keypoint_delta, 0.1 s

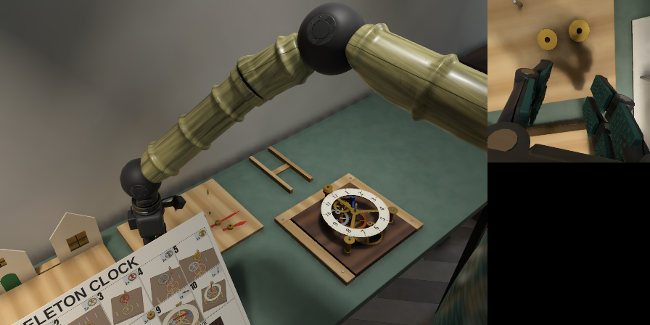R -232 852 699, 0 100 0, 19 0 -98, 50. Base. Camera 918, -2 64 77, 100 3 0

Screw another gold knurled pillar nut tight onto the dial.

R509499513513501501490500498 B500500500
